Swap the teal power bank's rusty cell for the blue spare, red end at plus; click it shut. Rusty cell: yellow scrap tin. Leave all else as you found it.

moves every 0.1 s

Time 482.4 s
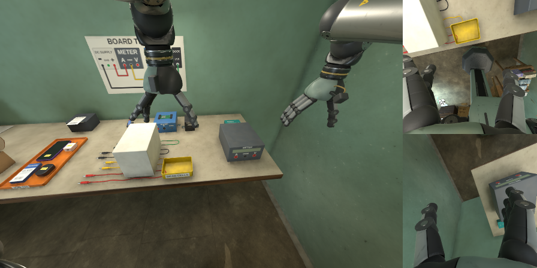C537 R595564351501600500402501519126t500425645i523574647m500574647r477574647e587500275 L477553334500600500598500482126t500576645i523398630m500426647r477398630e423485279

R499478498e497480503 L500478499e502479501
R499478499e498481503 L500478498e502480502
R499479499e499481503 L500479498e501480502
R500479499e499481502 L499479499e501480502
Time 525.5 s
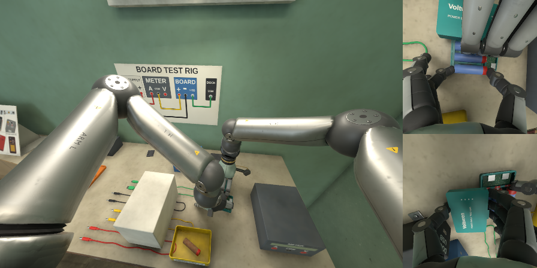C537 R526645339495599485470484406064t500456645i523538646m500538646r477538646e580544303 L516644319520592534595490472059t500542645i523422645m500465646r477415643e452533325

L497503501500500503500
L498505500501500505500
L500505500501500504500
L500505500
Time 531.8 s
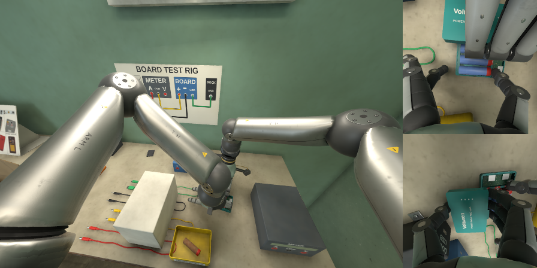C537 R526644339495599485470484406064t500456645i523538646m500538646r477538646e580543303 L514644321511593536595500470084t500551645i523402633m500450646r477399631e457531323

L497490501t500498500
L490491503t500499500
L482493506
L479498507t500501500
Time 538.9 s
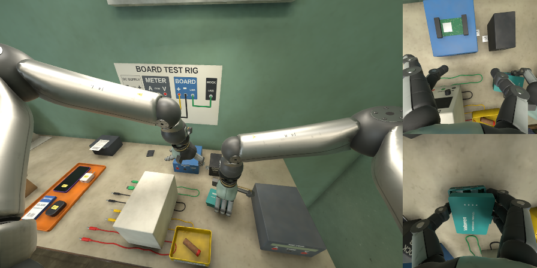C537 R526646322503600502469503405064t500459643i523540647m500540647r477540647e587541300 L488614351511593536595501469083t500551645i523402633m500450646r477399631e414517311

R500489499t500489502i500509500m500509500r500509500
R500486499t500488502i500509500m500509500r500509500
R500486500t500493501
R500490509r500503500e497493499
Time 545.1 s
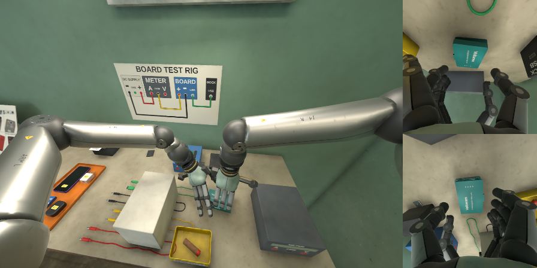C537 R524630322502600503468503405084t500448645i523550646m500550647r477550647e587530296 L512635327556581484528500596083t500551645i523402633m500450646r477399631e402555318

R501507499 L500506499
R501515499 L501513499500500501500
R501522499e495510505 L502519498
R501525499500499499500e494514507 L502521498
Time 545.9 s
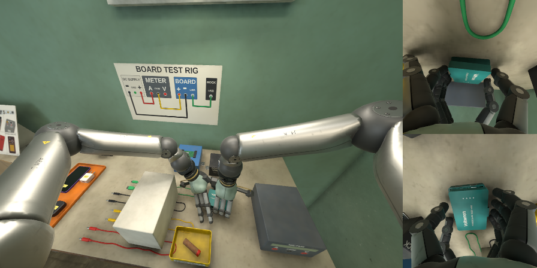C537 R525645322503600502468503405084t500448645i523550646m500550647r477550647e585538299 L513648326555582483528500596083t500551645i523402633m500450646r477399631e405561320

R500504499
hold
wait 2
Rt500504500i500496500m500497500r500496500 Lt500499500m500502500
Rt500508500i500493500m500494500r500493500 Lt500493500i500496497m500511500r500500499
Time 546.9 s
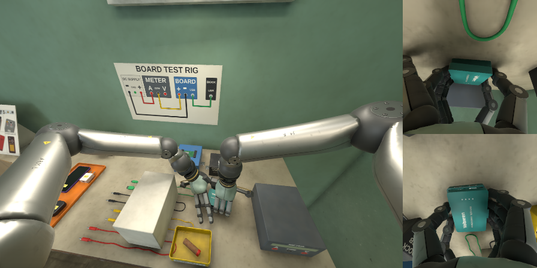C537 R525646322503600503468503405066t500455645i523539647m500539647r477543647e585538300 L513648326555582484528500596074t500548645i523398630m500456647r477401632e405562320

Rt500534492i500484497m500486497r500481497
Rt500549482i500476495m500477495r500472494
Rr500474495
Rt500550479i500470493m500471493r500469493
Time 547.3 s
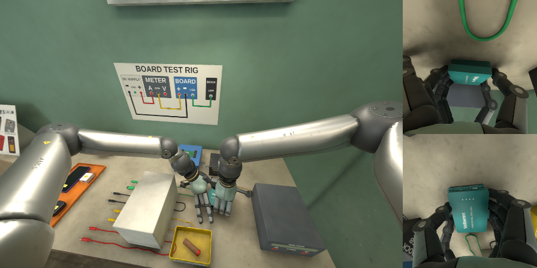C537 R525646322503600503468503405063t500458644i523539646m500539646r477540646e585538300 L513648326555582484528500596078t500549645i523398629m500453647r477401632e405561320

hold
hold
R499498499499500498500
R498496499498500495500
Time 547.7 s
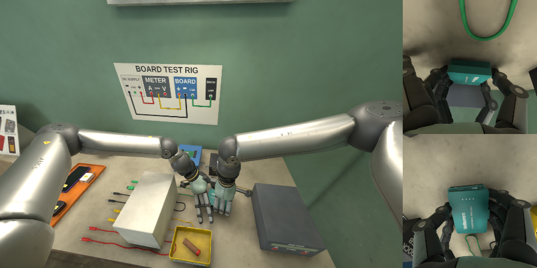C537 R525646322504600502468503405063t500458644i523539646m500539646r477539646e583538300 L513648326555582484528500596078t500549645i523398629m500453647r477401632e405562320

R498494499498500494500
R498494500499500494500
R500496500499500496500
R500497499
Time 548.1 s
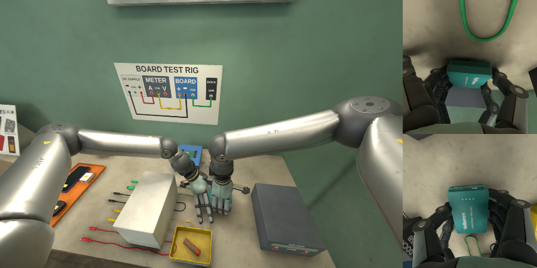C537 R524644322513599499469503405063t500458644i523539646m500539646r477539646e577537301 L513648326555582484528500596078t500549645i523398629m500453647r477401632e406561320

hold
hold
Lt500498500m500502500r500496497
Lt500495500m500505500
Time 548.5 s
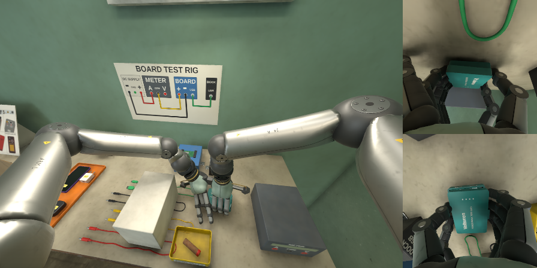C537 R524644322513599499469503405063t500458644i523539646m500539646r477539646e576536301 L513648326555582484528500596076t500548645i523398629m500454647r477399631e405561320

Lt500491500m500509500
R501499499 Lt500490500m500511500
Lt500491500m500499500
Lt500493499i500501501m500514498r500501501
Lt500473494i500505504m500543487r500504503
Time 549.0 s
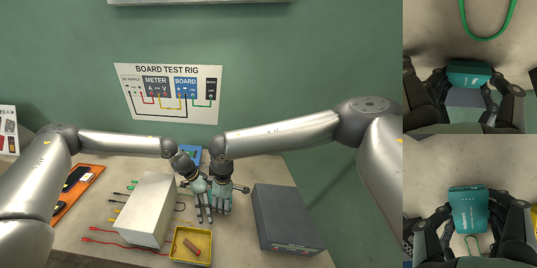C537 R524644322513599499469503405063t500458644i523539646m500539646r477539646e576536301 L513648326555582484528500596065t500541645i523398630m500459646r477398630e405561320

Lt500457484i500506505m500564467r500506505
Lt500451479i500506505m500567459r500506505
Lt500450477i500506505m500568457r500506505
Li500506505r500506505
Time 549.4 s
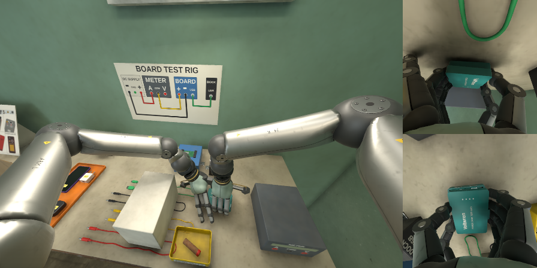C537 R524644322513599499469503405063t500458644i523539646m500539646r477539646e577536301 L513648326555582483528500596062t500539645i523405635m500460646r477405636e405562320

Lt500451478i500507505r500507505
Lr500506504
hold
Lt500452479i500506504r500504502
L501503499
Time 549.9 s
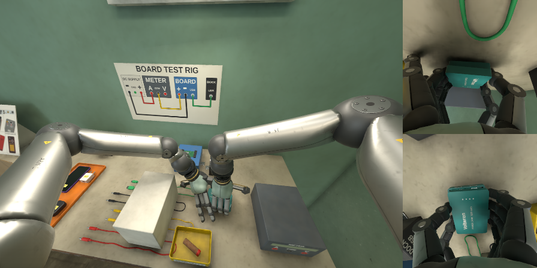C537 R524644322512599499469503405063t500458644i523539646m500539646r477539646e577536301 L513648326555582483528501596062t500539644i523407637m500459646r477412641e406561320

R501498499501500501500 L500505499i500507504r500504502
R501496499 L500507499i500507504r500505502
R501494499 L500510498
R501493499 L500513498i500507504m500569458r500505502
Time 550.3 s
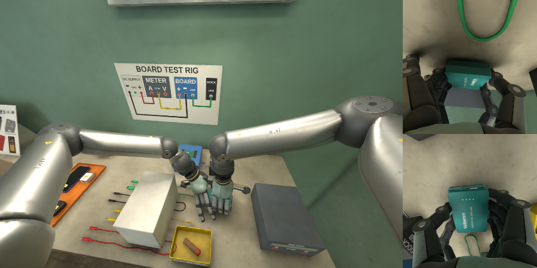C537 R524643322512599500469504405063t500458644i523539646m500539646r477540647e577536302 L514648327555582483529501596062t500539644i523406636m500459646r477418643e406562321

R501492499 L499515498t500452479i500507504r500504502
R501493499500501502500
Li500507504
hold
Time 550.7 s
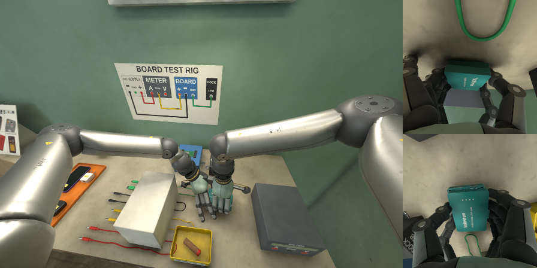C537 R524643322512599500469503405063t500458644i523539646m500539646r477540647e578536301 L514648327556581483529500596062t500538644i523405635m500458646r477420644e406562321

hold
R501491500500500500500 L498517497
R501490500 L498518497
R500492499 L498518497
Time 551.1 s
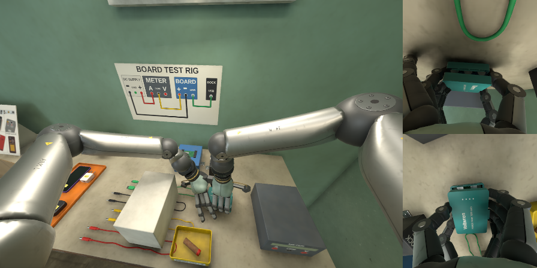C537 R525641322513599500469504405063t500458644i523539646m500539646r477539647e577535302 L514649328556581483529500596062t500537644i523405634m500457646r477421644e406563321

hold
hold
L498518497500500502500
Li500507504
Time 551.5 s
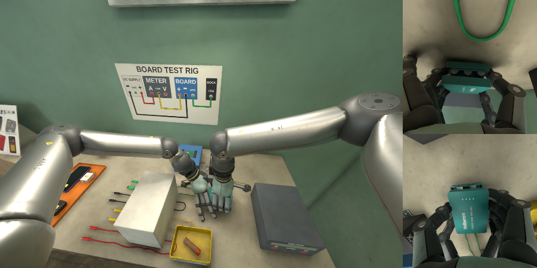C536 R524641322512599500469504405063t500458644i523539646m500539646r477539647e578535302 L514649328556581483529500596062t500537644i523404634m500457646r477421645e406563321

R500499501
R501500501
R501500501 Li500505504
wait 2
Li500507504
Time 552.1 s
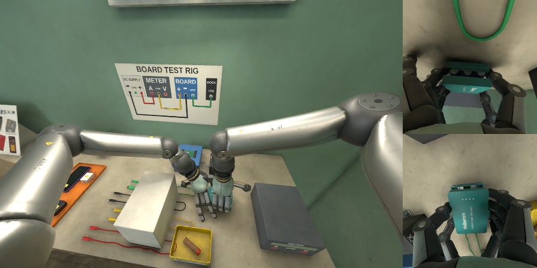C536 R524641323512599500469503405063t500458644i523539646m500539646r477539647e578535302 L514648328556581483529500596062t500537643i523404634m500457645r477421645e406563321

L498514496t500475493i500503502m500543488
L498507496t500501500i500499500m500501501
R502499500500499501500 L498503497i500499500m500499500
R503499500500499502500 L498502498
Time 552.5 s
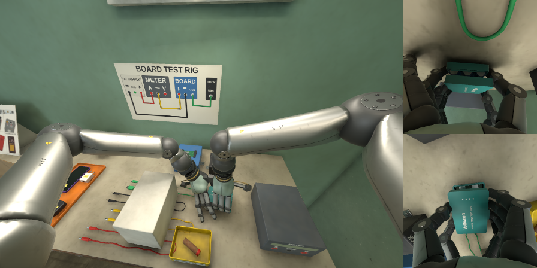C537 R525640322511599500469503405063t500458644i523539646m500539646r477539647e578535301 L514648327555582483529501596067t500539643i523403634m500454646r477422645e406562320

R503499499500499503500 L499501498t500500501i500500499m500501500
R504500499500498503500 Lt500501500i500501500m500501500
R504500499500498503500 L499499498t500505500m500497500r500498499
R503500500500498502500 L499497499t500513500i500497498m500493500r500487493
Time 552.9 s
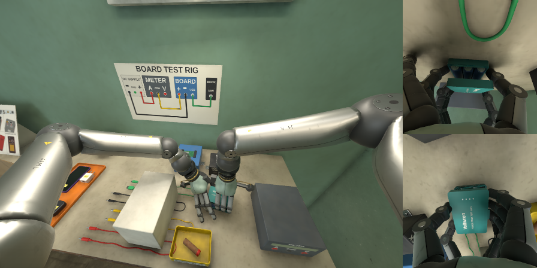C537 R526641322507600499472501404063t500458644i523539646m500539646r477539647e583535299 L513648326555582483529501596071t500542644i523404634m500453646r477421644e406562320

R502501500500499502500 L500493499t500515501m500492501r500486492
R502503499 L499490499t500509501m500496501r500486492
R501504498 L499488499i500497498m500501500r500487491
R500504498 L499487500t500500501m500503500r500490492
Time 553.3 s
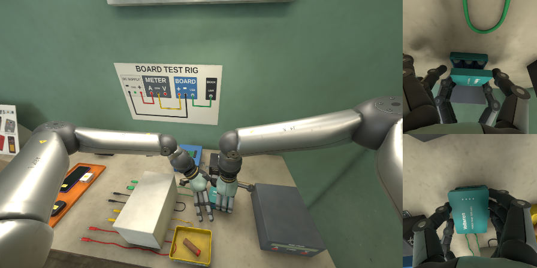C537 R526642322506600499472501404063t500458644i523539646m500539646r477539647e584536299 L513644326555582483529501596087t500552645i523400631m500448646r477402633e405560320

L500490500t500499500i500497498m500503500
Lr500497497
R501500499 Lr500496496
Lr500497497
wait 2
Lr500497498
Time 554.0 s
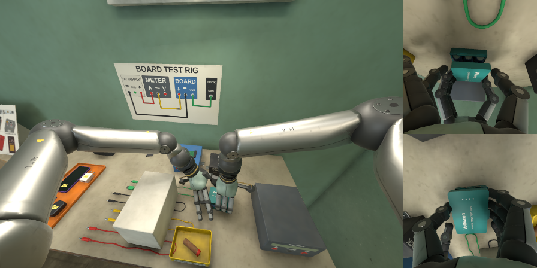C537 R526643322506600499472501404063t500458644i523539646m500539646r477539647e584536299 L513642326555582483529501596084t500551645i523397629m500450647r477402633e404559319

R500499498
Lr500496496
L500499499
hold
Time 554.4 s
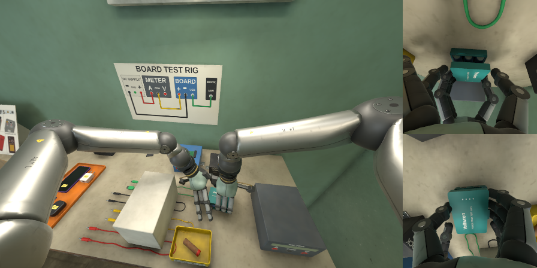C537 R526643322506600499472501404063t500458644i523539646m500539646r477539647e584536299 L513642326555582483529501596084t500551645i523397629m500450647r477398630e404559319

hold
R499500497500499498500
R497501496501498498500
R498503497
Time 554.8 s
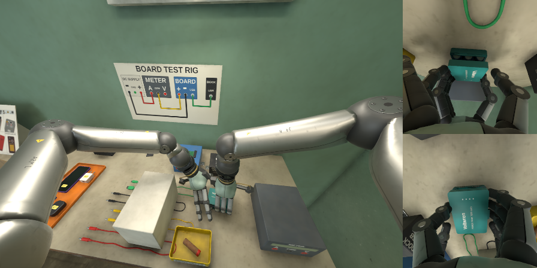C537 R525643321507600500474502403063t500458644i523539646m500539646r477539647e582536300 L513642327555582483529501596084t500551645i523397629m500450647r477397629e404559319

R500505498500500499500
R501506499
R501505499500500500500
hold
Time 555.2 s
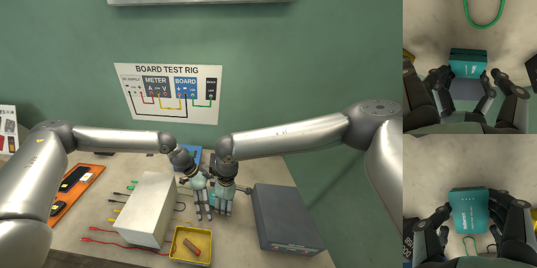C537 R526645321508600500474502403063t500458644i523539646m500539646r477539647e581538301 L513642327555582483529501596084t500551645i523397629m500450647r477397629e404559319

hold
R500500499
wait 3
R501500499
R501502499
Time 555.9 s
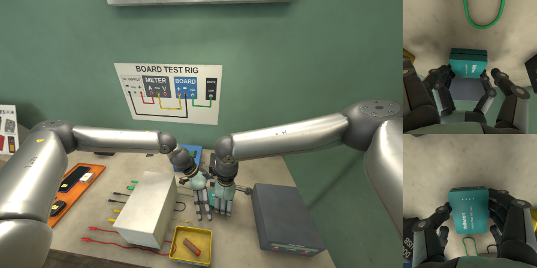C537 R525646321508600500474502403063t500458644i523539646m500539646r477539647e581538301 L513642327555582483529501596084t500551645i523397629m500450647r477397629e404559319

R501505499
R500507499
R501509499
R501512499
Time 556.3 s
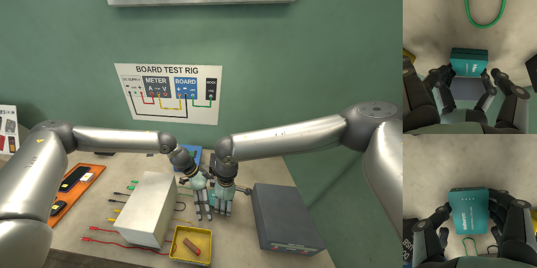C537 R525647322508600500474502403063t500458644i523539646m500539646r477539646e581539302 L513642327555582483529500596084t500551645i523397629m500450647r477397629e404559320

R501513499
R501514498
hold
hold
R501508498t500527494i500484498m500485498r500485498
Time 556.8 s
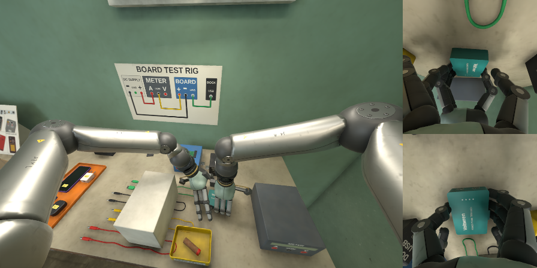C537 R525647323508600500474502403063t500458644i523539646m500539646r477539646e581540302 L513642327555582483529501596084t500551645i523397629m500450647r477397629e404559320

R501504498t500500501i500500501m500500501r500500501
R501501498t500499500e498498500
R501499498i500501500m500501500r500501500
hold
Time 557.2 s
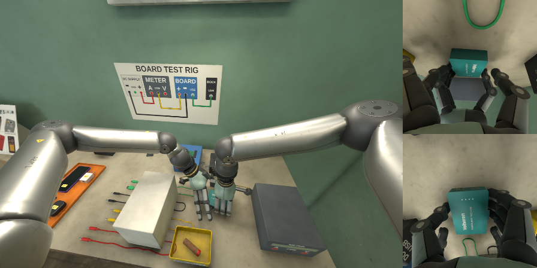C537 R525647321508600500474502403068t500455644i523540647m500541646r477541647e581538301 L513642327555582483529501596084t500551645i523397629m500450647r477397629e404559319

Rt500501500i500501500m500501500r500501500
R500498499t500497500i500505500m500505500r500505500
R500497499t500492501i500510500m500510500r500510500 L501498499
R500491499t500491501 L500492499
